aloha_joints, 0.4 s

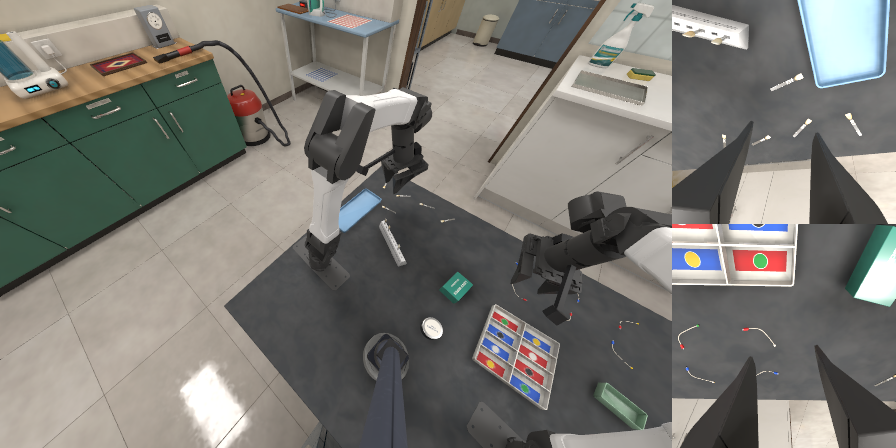R joints 30 12 93 64 92 8, 347 -135 107, 17 6 -98, -36 93 -1, 56. L joints -3 9 96 67 77 -29, 369 297 113, 14 -22 -97, 47 88 -13, 56. Camera -110 52 634, 39 41 -82, 72 -69 0
[-0.046, 0.161, 1.670, 1.178, 1.347, -0.505, 0.75, 0.519, 0.218, 1.621, 1.120, 1.604, 0.147, 0.75]

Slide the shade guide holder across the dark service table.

[-0.091, 0.070, 1.783, 1.143, 1.224, -0.772, 0.75, 0.786, 0.229, 1.628, 0.985, 1.657, 0.188, 0.75]
